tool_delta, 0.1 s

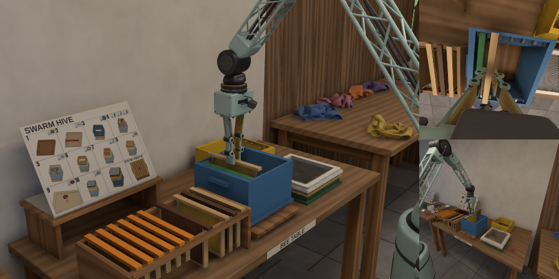R 79 630 1587, 0 100 -1, 68 0 73, 19. Base. Camera 874, 0 34 94, 100 1 0

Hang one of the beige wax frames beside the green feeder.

R499500521500501500481 B500500500
